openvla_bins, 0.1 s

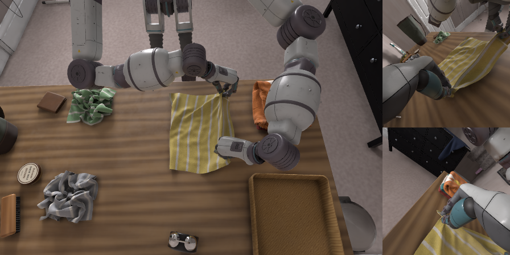R 141 -162 919, 7 41 91, 100 -5 -6, 0, tips 21 47 153, 31 64 155, 3 60 154. L 136 101 800, 2 38 92, 95 28 -13, 0, tips 21 -48 154, 30 -63 154, 11 -63 156. Base. Camera 1641, -6 -41 -91

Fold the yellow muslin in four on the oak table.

125 126 121 127 127 129 0 128 128 128 128 128 128 128 128 128 126 124 119 128 128 128 0 128 128 128 128 128 128 128 128 128 128 128 128
